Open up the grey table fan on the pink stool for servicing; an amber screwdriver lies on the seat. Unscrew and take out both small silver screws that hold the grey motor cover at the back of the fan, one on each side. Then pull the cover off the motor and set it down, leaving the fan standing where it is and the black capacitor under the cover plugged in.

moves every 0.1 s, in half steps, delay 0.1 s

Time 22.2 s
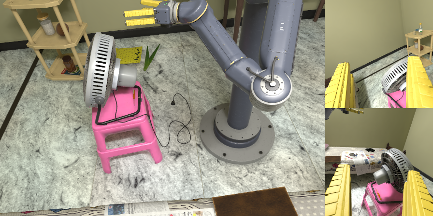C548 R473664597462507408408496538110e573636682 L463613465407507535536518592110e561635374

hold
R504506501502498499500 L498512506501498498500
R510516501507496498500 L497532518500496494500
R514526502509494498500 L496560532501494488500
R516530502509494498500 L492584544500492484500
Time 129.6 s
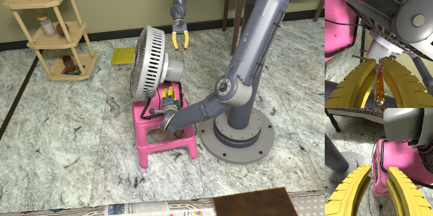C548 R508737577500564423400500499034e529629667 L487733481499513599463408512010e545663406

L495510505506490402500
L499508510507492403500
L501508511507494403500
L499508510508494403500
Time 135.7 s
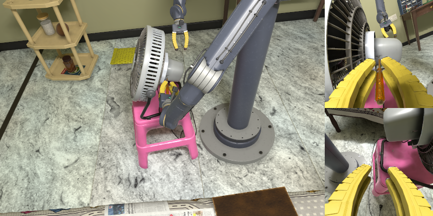C548 R508737577500564423400500499034e529629667 L486730491500503600594535499010e522652414

L510508501499500589500
L508508500499500597500
L509512498498502601500
L504512499499502605500
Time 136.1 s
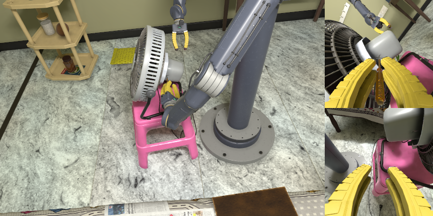C548 R508737577500564423400500499034e529629667 L488731491499503600556583498010e528655412

L502512501498502609500
L499514502499502612500
L496514499499502612500
L494514500499502612500
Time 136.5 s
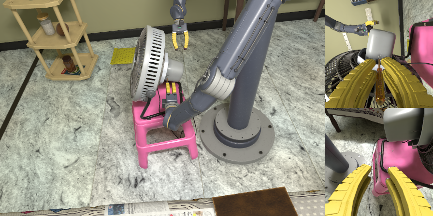C548 R508737577500564423400500499034e529629667 L488734490499503600482598497010e533660412

L492510500498500609500e511518513
L491508502498500607500
L489506501499500605500
L488506499498502599500
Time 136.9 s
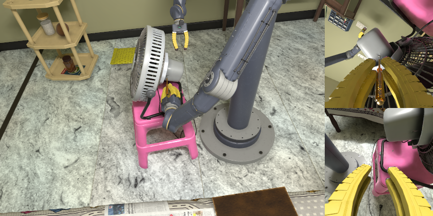C548 R508737577500564423400500499034e529629667 L487736491497502600418557497010e536664416

L488502499498502593500
L487500501498502586500
L491500502500500577500
L494498498500500548500
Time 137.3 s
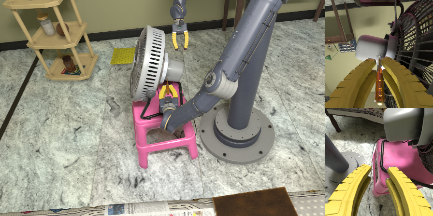C548 R508737577500564423400500499034e529629667 L485737491498502600400493498010e537667419

L498498499499500518500
hold
hold
L499502502
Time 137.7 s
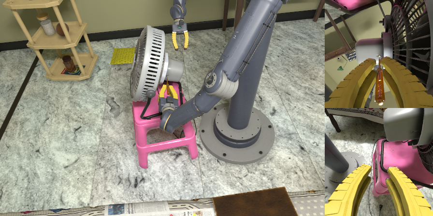C548 R508737577500564423400500499034e529629667 L484737490497502600404472498010e538668420

L498504501
L499504502
L499502502
L501500504
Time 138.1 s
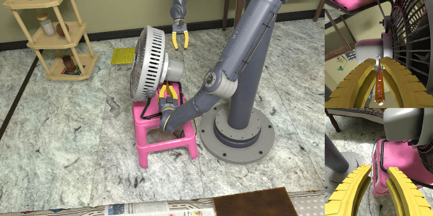C548 R508737577500564423400500499034e529629667 L484737491497502600404472498010e537668421

L498500506
L500500506
L500500508
hold
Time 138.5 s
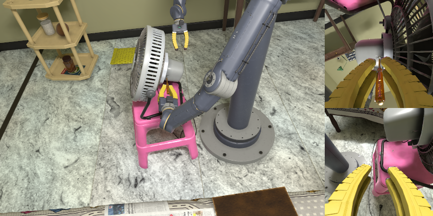C548 R508737577500564423400500499034e529629667 L484737492497502600404472498010e537668421

hold
hold
L501500498
L500500492
L499500489
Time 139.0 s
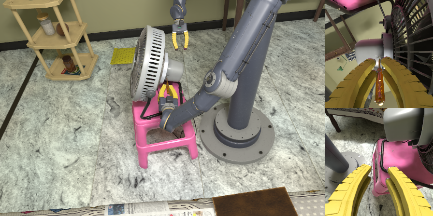C548 R508737577500564423400500499034e529629667 L484737492497502600404472498010e537669421

hold
hold
hold
L499500502
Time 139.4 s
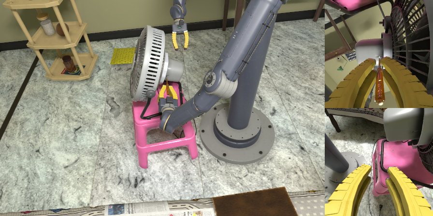C548 R508737577500564423400500499034e529629667 L483737491497502600404472498010e537668421

L501500504
hold
L499500504
L498500506
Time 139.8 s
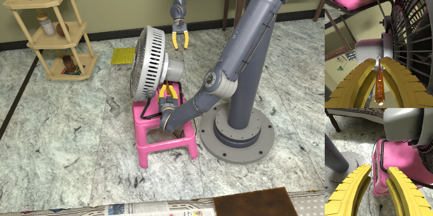C548 R508737577500564423400500499034e529629667 L484737491497502600404472498010e537668421

L500498508
L500498506
hold
hold
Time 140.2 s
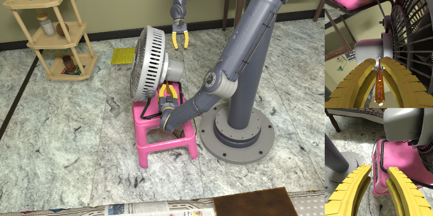C548 R508737577500564423400500499034e529629667 L483737492497502600404472498010e537668421

L501500498
L500500492
L501500490
hold
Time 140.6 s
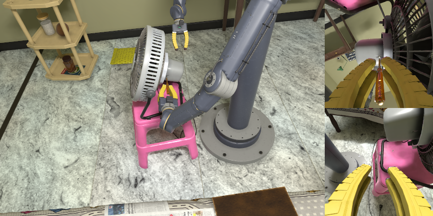C548 R508737577500564423400500499034e529629667 L483737491497502600404472498010e537668421

hold
hold
L499502502
hold
L501500504
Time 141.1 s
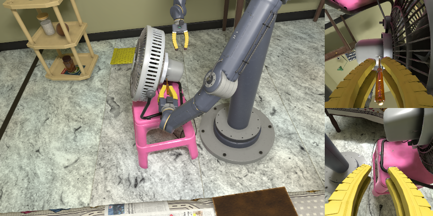C548 R508737577500564423400500499034e529629667 L484737491497502600404472498010e537668421

L501500504
L500500506
L500500508
hold
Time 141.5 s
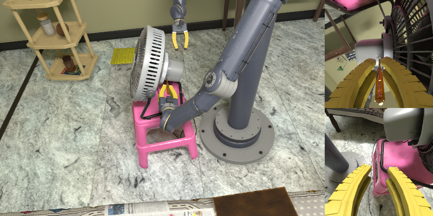C548 R508737577500564423400500499034e529629667 L484737492497502600404472498010e537669421

hold
L499500502
hold
hold
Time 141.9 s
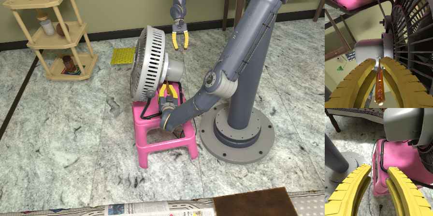C548 R508737577500564423400500499034e529629667 L484737492497502600404472498010e537669421

hold
L504500501501498467500
L508502500501498434500
L512502501502498414500
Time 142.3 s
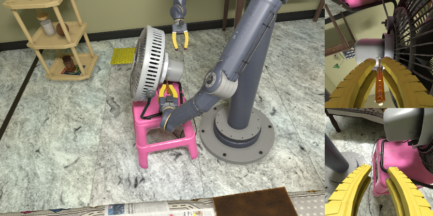C548 R508737577500564423400500499034e529629667 L484737492497502600401487497010e537668421

L512498501502498407500
L512494501500500399500e489480478
L513492499501500395500e483476477
L512490501501498388500
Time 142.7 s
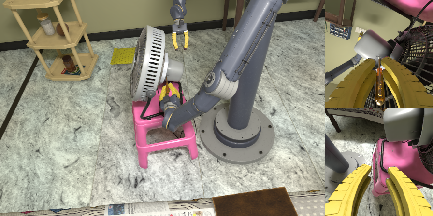C548 R508737577500564423400500499034e529629667 L487737492497503600415552496010e537666417

L510490501502498385500
L506488500502500383500
L504486501503500381500
L500484500501500382500
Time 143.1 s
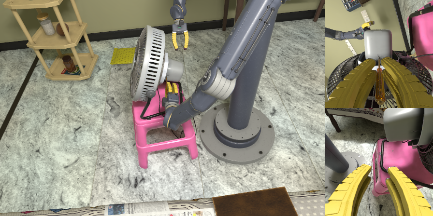C548 R508737577500564423400500499034e529629667 L488734492498503600480598497010e534661414

L498484501501498382500
L496484501501498387500
L494488500503498389500
L490490499503500395500e465480515
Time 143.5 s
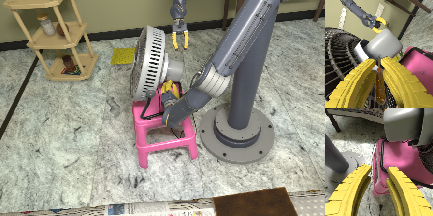C548 R508737577500564423400500499034e529629667 L488731492499504600559581498010e528656412

L487492501502500401500e466482518
L489494501502498409500e471484517
L492496500500498421500e479490515
L495498497500500454500
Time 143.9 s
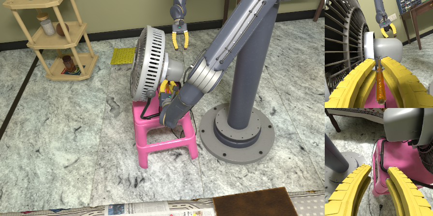C548 R508737577500564423400500499034e529629667 L486730492500502600597525500010e522652415

L498500491501500490500
L503502488499500518500
L505502491499500535500
L505502495500502554500
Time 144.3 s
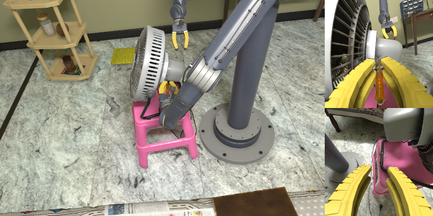C548 R508737577500564423400500499034e529629667 L486730491500502600598521499010e521652415

L509504498500502568500
L511504499499500581500
L510506501499500589500
L508508500499502597500
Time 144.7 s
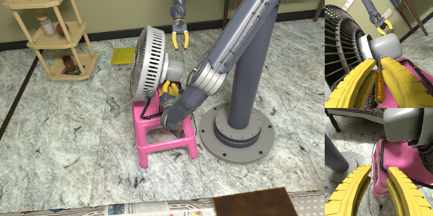C548 R508737577500564423400500499034e529629667 L487731490500503600575566499010e525654413

L506512500498502601500
L504514499499502605500
L502512501498502609500
L499514502499502612500
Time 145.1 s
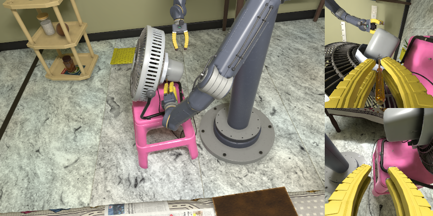C548 R508737577500564423400500499034e529629667 L489733490499503600512599497010e531658412

L498514499499500613500
L496514501499500612500e515520512
L492510498497500611500e511516513
L489508501498502607500
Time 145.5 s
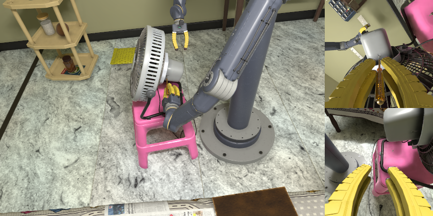C548 R508737577500564423400500499034e529629667 L488736490497503600437578496010e535663414

L487506501499502605500
L487504501498502599500
L488502499498500593500
L489500501499500587500
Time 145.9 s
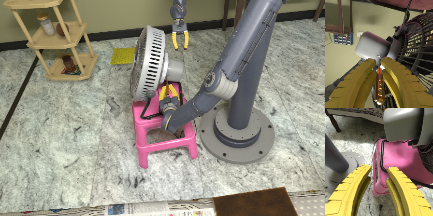C548 R508737577500564423400500499034e529629667 L485737490497502600401516497010e537666417

L491500502500502577500
L494500500500500548500
L496498499499500518500
hold
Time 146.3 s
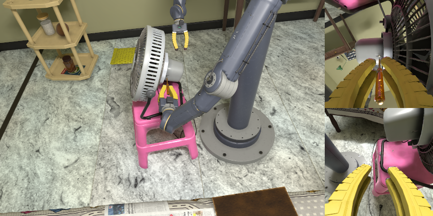C548 R508737577500564423400500499034e529629667 L484737490497501600404472497010e538668420

hold
L499504502
L498506501
L499506504
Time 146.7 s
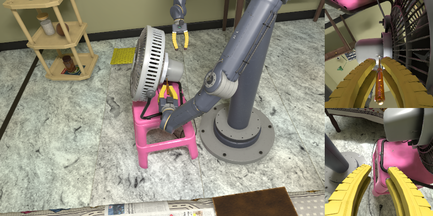C548 R508737577500564423400500499034e529629667 L484737490497501600404472498010e537668420

hold
L501500502
L499500502
L500500506
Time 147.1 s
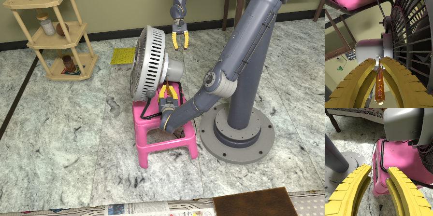C548 R508737577500564423400500499034e529629667 L484737491497501600404472498010e537669421

L499500510
hold
hold
hold
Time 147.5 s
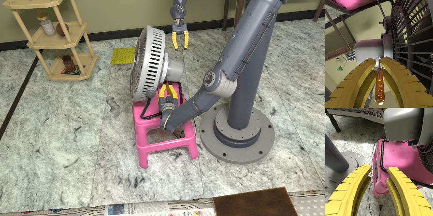C548 R508737577500564423400500499034e529629667 L483738492497501600404472498010e537669422

L506498502498498468500
L510500501499498434500
L513500499501498413500
L510498501500500407500
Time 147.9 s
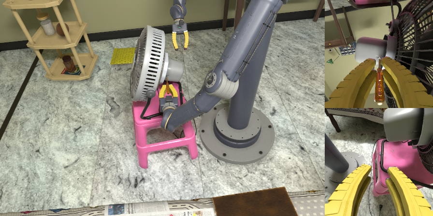C548 R508737577500564423400500499034e529629667 L485738492497502600400502497010e538668419

L512494501500500399500
L514494502502498393500
L512490501501498388500e482476483
L508488500501500387500e475472485
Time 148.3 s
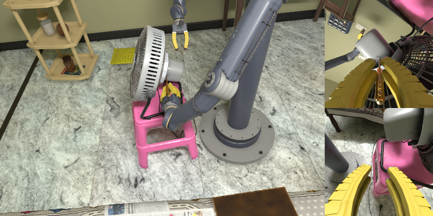C548 R508737577500564423400500499034e529629667 L487737492497504600427568496010e537665416

L504486499503500383500e474472489
L506486502503498381500
L502484501501498380500
L498484499502500383500
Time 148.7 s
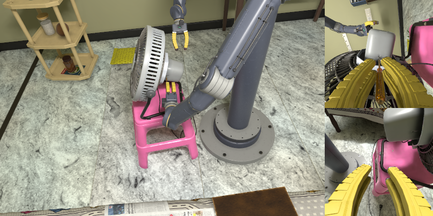C548 R508737577500564423400500499034e529629667 L489734492499503600502600497010e532660413

L494486500501500387500
L492488500503498389500
L489490501501498395500
L489492501502498401500
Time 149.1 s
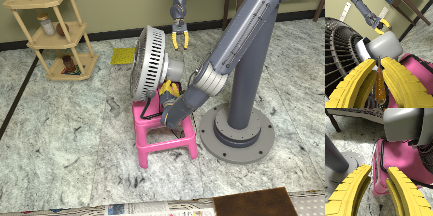C548 R508737577500564423400500499034e529629667 L487731492500502600573568498010e526655413

L487494501502500409500
L490498499501500419500
L493498496500500452500
L500500492499500489500
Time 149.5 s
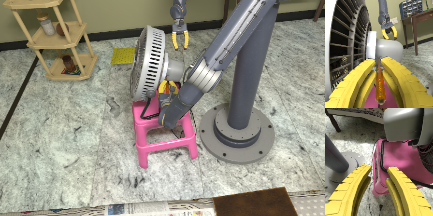C548 R508737577500564423400500499034e529629667 L485730492501501600599514499010e522653416

L503500488499500518500
L505502491501500535500e506500491
L507502496500500554500e508502492
L511504499500500570500
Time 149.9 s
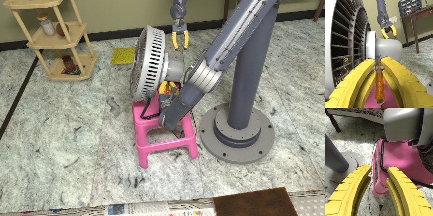C548 R508737577500564423400500499034e529629667 L486730490501501600596529499010e522653415

L511504499499502582500
L509508498499502589500
L508508500497502595500
L508512500498502601500
